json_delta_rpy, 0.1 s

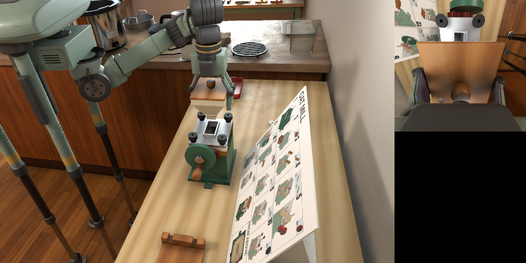R 668 -199 210, 0 0 -100, -99 12 0, 85. Base. Camera 750 -908 645, -15 79 -60, 99 12 -9

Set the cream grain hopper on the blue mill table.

{"arm": {"position": {"x": 2.5, "y": 27.0, "z": -1.3}, "rotation": {"roll": -0.1, "pitch": -0.2, "yaw": 0.0}, "grip": 0.63}}
